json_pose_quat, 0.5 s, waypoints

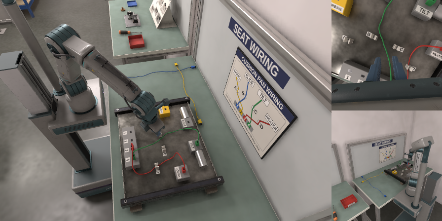R 410 -395 194, 18 8 -98, 44 -90 0, 24. Base. Camera 324 -874 918, 17 62 -77, 96 -27 0
{"arm": {"position": [0.410, -0.395, 0.194], "rotation": [0.021, -0.969, -0.227, -0.096], "gripper": 0.024}, "base": [0.000, 0.000, 0.000]}

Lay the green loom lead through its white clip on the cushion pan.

{"arm": {"position": [0.468, -0.339, 0.151], "rotation": [0.029, -0.969, -0.211, -0.127]}, "base": [0.001, 0.000, 0.000]}
